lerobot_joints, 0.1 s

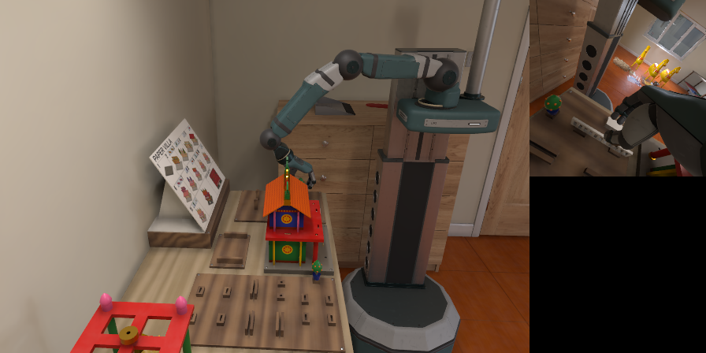R joints 77 76 63 79 -162, 142 -470 103, -20 1 -98, 3 100 0, 23, tips 15 28 124, 21 66 125, 4 66 125. Torso joints 789. Base. Camera 1464 -503 745, -91 -7 -42, -8 100 -1
{"j1.pos": 77.1, "j2.pos": 76.4, "j3.pos": 62.6, "j4.pos": 79.5, "j5.pos": -161.6, "grip.pos": 24, "thumb_x.pos": 15.4, "thumb_y.pos": 27.6, "thumb_z.pos": 124.0, "index_x.pos": 21.0, "index_y.pos": 65.6, "index_z.pos": 125.3, "middle_x.pos": 3.8, "middle_y.pos": 65.8, "middle_z.pos": 125.1, "t1.pos": 788.7, "forward.pos": 0.0, "left.pos": 0.0, "turn_left.pos": 0.0}

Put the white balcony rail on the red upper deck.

{"j1.pos": 77.1, "j2.pos": 78.9, "j3.pos": 61.0, "j4.pos": 78.1, "j5.pos": -161.5, "grip.pos": 24, "thumb_x.pos": 15.5, "thumb_y.pos": 28.1, "thumb_z.pos": 124.0, "index_x.pos": 21.1, "index_y.pos": 65.6, "index_z.pos": 125.3, "middle_x.pos": 3.9, "middle_y.pos": 65.3, "middle_z.pos": 125.2, "t1.pos": 788.8, "forward.pos": 0.0, "left.pos": 0.0, "turn_left.pos": 0.0}
